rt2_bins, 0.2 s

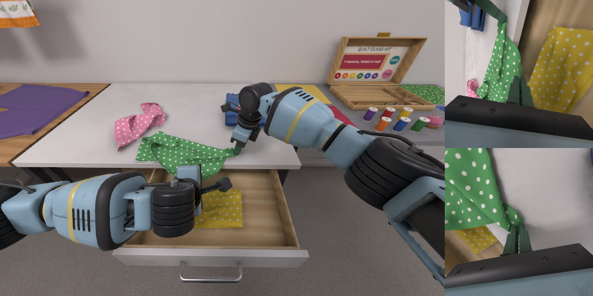R 671 -53 794, 6 17 -98, 91 -41 -1, 4. L 536 69 802, 77 -6 -64, -64 -3 -77, 2. Base. Head 0 42. Camera 231 0 1201, 74 0 -67, 0 -100 0

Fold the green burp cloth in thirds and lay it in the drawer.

0 128 128 128 128 128 128 252 128 128 128 128 128 128 255 128 128 128 128 128
